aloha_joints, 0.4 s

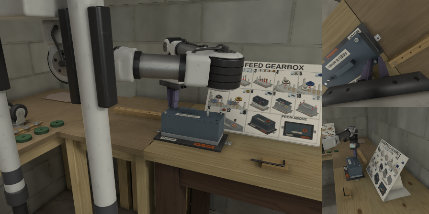R joints 78 86 -86 124 89 -94 71, 625 -105 110, 0 1 -100, 41 91 1, 17. Torso joints 642. Base. Camera -237 -459 399, 86 41 -31, 42 -91 -1
[1.354, 1.508, -1.508, 2.169, 1.559, -1.648, 1.236, 0.15, 0.642, 0.000, 0.000, 0.000]

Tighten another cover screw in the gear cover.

[1.352, 1.522, -1.509, 2.167, 1.570, -1.644, 0.338, 0.15, 0.640, 0.000, 0.000, 0.000]
